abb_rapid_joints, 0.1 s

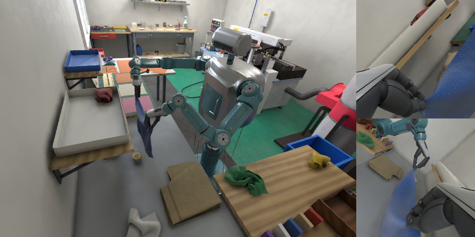R joints 84 39 -67 65 113 -72 -56, 583 -190 287, 4 17 -99, 23 96 17, 0, tips 14 41 125, 21 46 124, 5 53 127. L joints 54 22 -33 104 27 -87 27, 583 133 277, 19 -5 -98, -95 23 -20, 0, tips 15 -39 125, 21 -52 126, 2 -49 125. Torso joints 357. Base. Camera 751 825 860, -34 -73 -59, -92 38 7
T_ROB_R: MoveAbsJ [84.0,38.5,-67.1,64.7,113.0,-72.3,-56.1], vmax, fine, tool0;
T_ROB_R: g_MoveTo 0.0;
T_ROB_R: Set_thumb [14.3,40.6,124.8];
T_ROB_R: Set_index [20.8,46.2,124.2];
T_ROB_R: Set_middle [4.7,53.1,126.9];
T_ROB_L: MoveAbsJ [53.9,21.9,-33.4,104.4,27.1,-86.6,26.9], vmax, fine, tool0;
T_ROB_L: g_MoveTo 0.0;
T_ROB_L: Set_thumb [14.7,-38.5,124.6];
T_ROB_L: Set_index [20.9,-51.7,125.9];
T_ROB_L: Set_middle [1.7,-49.3,124.9];
Set_torso [356.7];
Set_base [0.0,0.0,0.0];

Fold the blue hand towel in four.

T_ROB_R: MoveAbsJ [83.6,36.1,-67.2,60.0,112.6,-73.2,-59.2], vmax, fine, tool0;
T_ROB_R: Set_thumb [19.0,74.6,107.5];
T_ROB_R: Set_index [18.6,27.4,114.0];
T_ROB_R: Set_middle [4.9,39.9,119.5];
T_ROB_L: MoveAbsJ [52.5,21.9,-33.8,102.4,25.6,-83.8,26.8], vmax, fine, tool0;
T_ROB_L: Set_thumb [19.1,-71.7,108.6];
T_ROB_L: Set_index [18.8,-27.9,113.9];
T_ROB_L: Set_middle [4.9,-39.8,118.9];
